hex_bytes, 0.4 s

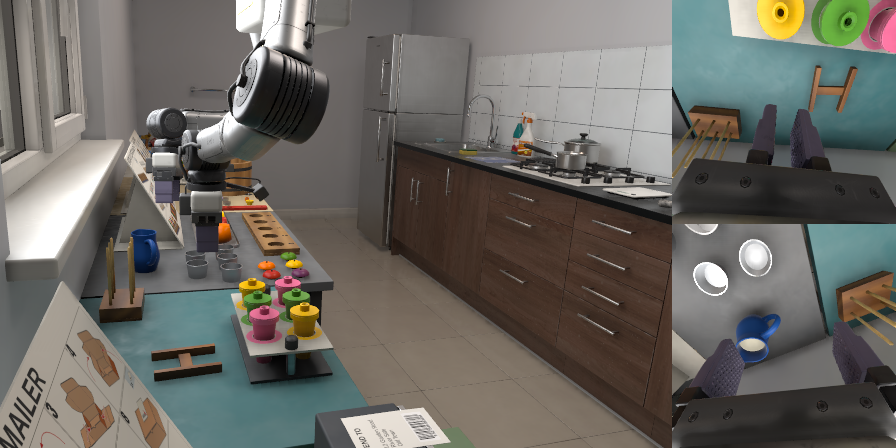R -391 277 1326, 3 99 -15, 12 -15 -98, 94. L -226 295 1005, 0 100 0, 21 0 -98, 19. Base. Camera 1262, 1 24 97, 100 -4 0

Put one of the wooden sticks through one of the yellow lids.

8008008008008008000004535687EA800800800CD1800800800
